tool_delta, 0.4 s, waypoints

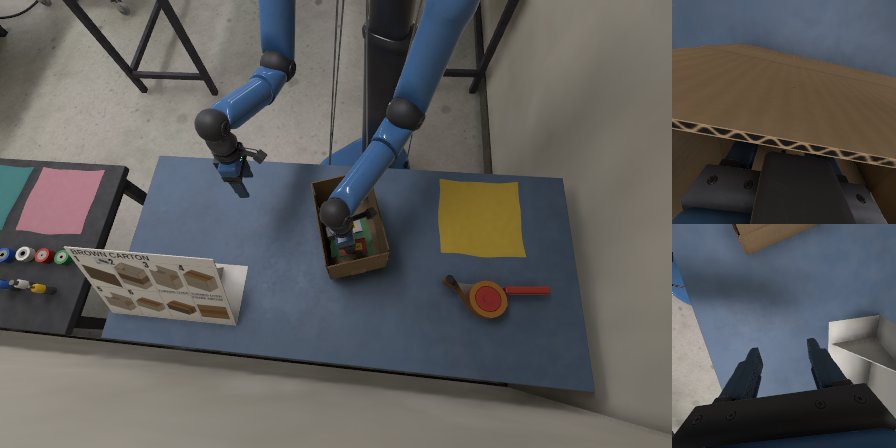R -310 821 429, 3 99 -15, -1 -15 -99, 60. L -21 963 298, 12 99 0, -19 2 98, 58. Base. Camera 1067, -6 94 34, 100 6 0

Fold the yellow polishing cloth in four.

R500500500 L470507358522517499500 B500500500
